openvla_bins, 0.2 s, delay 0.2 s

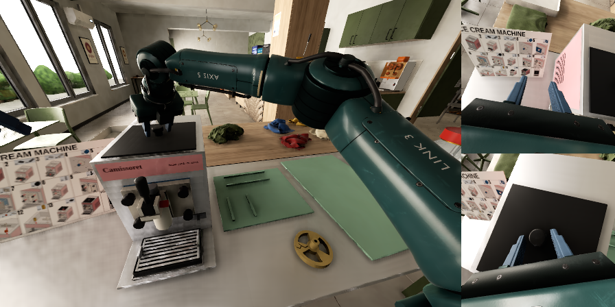R -216 -72 458, -38 49 78, 75 -33 58, 50. L -471 -50 323, -13 35 93, 98 -10 18, 45. Base. Camera 532, 0 -86 -50

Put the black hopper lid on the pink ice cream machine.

134 114 120 129 130 129 115 128 128 128 128 128 128 104 128 128 128
